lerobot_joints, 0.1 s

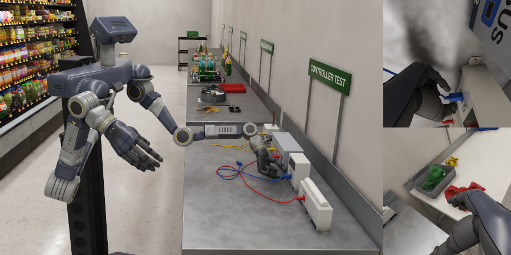R joints 89 56 -24 114 71 -102 64, 383 -447 316, 58 52 -63, 59 -80 -11, 96, tips 15 -12 123, 21 106 124, 4 106 125, -13 107 122, -28 104 102. L joints -8 53 26 44 18 -65 130, 758 110 51, 80 -59 -11, 15 2 99, 11, tips 15 -28 125, 15 -66 126, 6 -44 72, -10 -41 65, -22 -39 58. Torso joints 569. Base. Camera 743 -1393 706, -24 92 -30, 97 25 1
{"right_j1.pos": 89.0, "right_j2.pos": 56.4, "right_j3.pos": -23.8, "right_j4.pos": 114.0, "right_j5.pos": 70.6, "right_j6.pos": -101.9, "right_j7.pos": 64.1, "right_grip.pos": 100, "right_thumb_x.pos": 14.9, "right_thumb_y.pos": -12.0, "right_thumb_z.pos": 123.1, "right_index_x.pos": 21.1, "right_index_y.pos": 105.6, "right_index_z.pos": 124.2, "right_middle_x.pos": 3.9, "right_middle_y.pos": 106.3, "right_middle_z.pos": 125.3, "right_ring_x.pos": -12.5, "right_ring_y.pos": 106.7, "right_ring_z.pos": 121.6, "right_little_x.pos": -28.2, "right_little_y.pos": 104.4, "right_little_z.pos": 102.2, "left_j1.pos": -8.4, "left_j2.pos": 52.8, "left_j3.pos": 26.1, "left_j4.pos": 43.6, "left_j5.pos": 18.4, "left_j6.pos": -64.7, "left_j7.pos": 129.6, "left_grip.pos": 12, "left_thumb_x.pos": 14.5, "left_thumb_y.pos": -28.4, "left_thumb_z.pos": 124.7, "left_index_x.pos": 15.1, "left_index_y.pos": -65.8, "left_index_z.pos": 125.7, "left_middle_x.pos": 6.4, "left_middle_y.pos": -43.9, "left_middle_z.pos": 71.5, "left_ring_x.pos": -10.1, "left_ring_y.pos": -40.6, "left_ring_z.pos": 64.5, "left_little_x.pos": -21.8, "left_little_y.pos": -39.4, "left_little_z.pos": 57.9, "t1.pos": 568.5, "forward.pos": 0.0, "left.pos": 0.0, "turn_left.pos": 0.0}

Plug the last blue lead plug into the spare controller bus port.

{"right_j1.pos": 89.0, "right_j2.pos": 56.4, "right_j3.pos": -23.8, "right_j4.pos": 114.0, "right_j5.pos": 70.6, "right_j6.pos": -101.9, "right_j7.pos": 64.1, "right_grip.pos": 100, "right_thumb_x.pos": 14.9, "right_thumb_y.pos": -12.0, "right_thumb_z.pos": 123.1, "right_index_x.pos": 21.1, "right_index_y.pos": 105.6, "right_index_z.pos": 124.3, "right_middle_x.pos": 3.9, "right_middle_y.pos": 106.3, "right_middle_z.pos": 125.3, "right_ring_x.pos": -12.6, "right_ring_y.pos": 106.7, "right_ring_z.pos": 121.6, "right_little_x.pos": -28.2, "right_little_y.pos": 104.3, "right_little_z.pos": 102.2, "left_j1.pos": -8.4, "left_j2.pos": 50.2, "left_j3.pos": 24.5, "left_j4.pos": 53.8, "left_j5.pos": 16.9, "left_j6.pos": -77.2, "left_j7.pos": 130.2, "left_grip.pos": 12, "left_thumb_x.pos": 14.6, "left_thumb_y.pos": -28.0, "left_thumb_z.pos": 124.7, "left_index_x.pos": 15.1, "left_index_y.pos": -65.4, "left_index_z.pos": 125.7, "left_middle_x.pos": 6.5, "left_middle_y.pos": -44.3, "left_middle_z.pos": 73.0, "left_ring_x.pos": -10.1, "left_ring_y.pos": -40.6, "left_ring_z.pos": 66.5, "left_little_x.pos": -20.9, "left_little_y.pos": -38.7, "left_little_z.pos": 59.9, "t1.pos": 568.6, "forward.pos": 0.2, "left.pos": 0.0, "turn_left.pos": 0.0}
